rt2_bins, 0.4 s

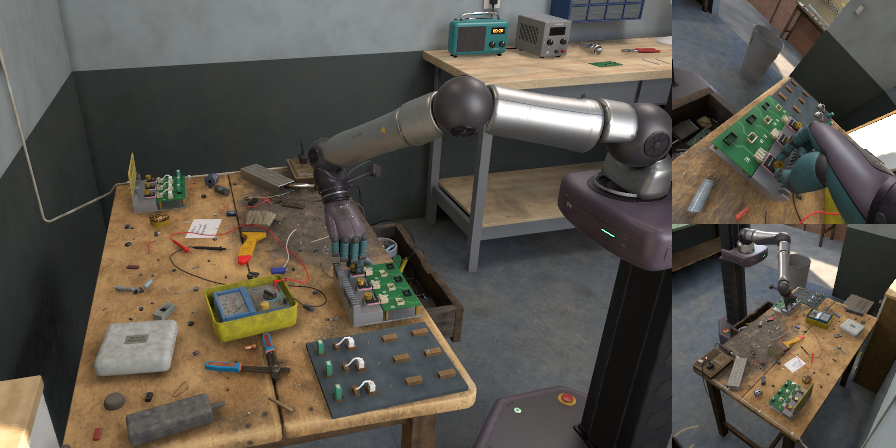R 555 -175 60, 0 0 -100, -12 99 0, 1, tips 12 36 125, 19 59 126, 7 45 70, -10 42 62, -22 41 56. Base. Camera 860 867 714, -22 -86 -46, -97 25 -1

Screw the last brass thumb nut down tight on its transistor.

0 128 128 128 128 128 128 243 127 116 131 125 140 131 128 128 128 128 128 128 128 128 128 128 128 128
